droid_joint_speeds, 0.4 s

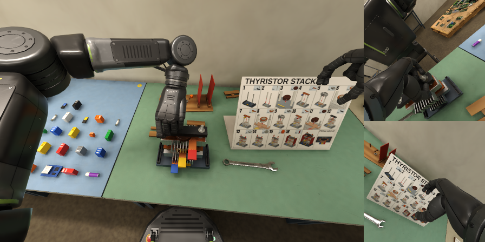R joints 109 87 -75 116 -94 84 -151, 406 -406 316, 0 0 -100, 100 0 0, 62, tips 15 8 124, 23 85 125, 6 85 126, -10 41 66, -21 39 59. L joints 106 13 -102 85 138 -105 -121, 357 44 197, -9 2 -100, 97 -22 -9, 17, tips 17 -25 107, 17 -70 108, 6 -44 74, -10 -40 66, -21 -39 60. Torso joints 262. Base. Head 0 48. Camera 103 -3 565, 62 0 -79, 0 -100 0

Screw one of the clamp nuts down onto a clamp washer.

[0.01, 0.00, 0.01, -0.01, 0.01, 0.02, 0.00, 0.35, 0.000, 0.000, 0.000, 0.000, 0.000, 0.000, 0.000, 0.000, 0.000, 0.000, 0.000, 0.000, 0.000, 0.000, 0.000, 0.05, 0.18, -0.04, 0.08, 0.16, 0.29, 0.37, 0.82, 0.000, 0.000, 0.000, 0.000, 0.000, 0.000, 0.000, 0.000, 0.000, 0.000, 0.000, 0.000, 0.000, 0.000, 0.000, -0.006, 0.000, 0.000, 0.000, 0.00, 0.00]
